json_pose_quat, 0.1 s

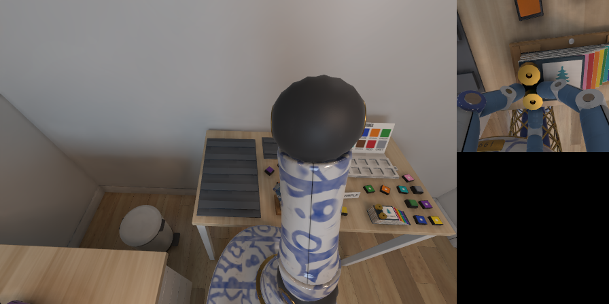R 323 -54 71, 0 -1 -100, -61 -79 1, 21, tips 0 -19 146, 17 4 145, -15 12 146. Base. Camera 16 153 742, 62 1 -78, 2 -100 0
{"arm": {"position": [0.323, -0.054, 0.071], "rotation": [0.003, 0.947, -0.323, 0.000], "gripper": 0.021, "thumb": [0.000, -0.019, 0.146], "index": [0.017, 0.004, 0.145], "middle": [-0.015, 0.012, 0.146]}, "base": [0.000, 0.000, 0.000]}

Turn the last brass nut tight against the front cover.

{"arm": {"gripper": 0.022, "index": [0.018, 0.007, 0.146]}}
